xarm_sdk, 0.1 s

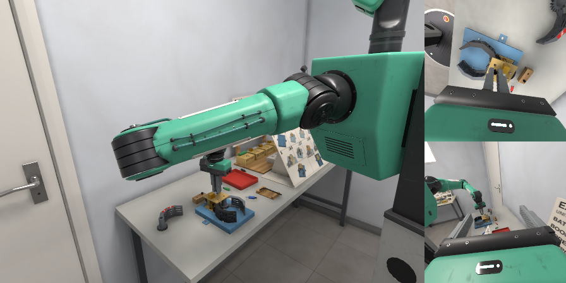R 583 -147 435, -7 100 -7, 100 7 5, 110. L 364 365 115, 0 -1 -100, 86 51 -1, 8. Base. Camera -344 689 546, 87 -39 -30, -42 -91 -5
right.set_servo_cartesian([582.7, -146.8, 434.9, 143.1, -85.0, 131.0])
right.set_gripper_position(850)
left.set_servo_cartesian([363.9, 364.7, 115.0, -179.7, 0.8, 120.7])
left.set_gripper_position(64)
base.move(0.0, 0.0, 0.0)

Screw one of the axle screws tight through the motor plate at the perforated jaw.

right.set_servo_cartesian([582.5, -146.7, 435.0, 142.5, -85.0, 131.6])
left.set_servo_cartesian([361.4, 365.3, 105.1, -179.7, 0.7, 121.7])
left.set_gripper_position(1)
base.move(-0.1, -0.2, 0.0)
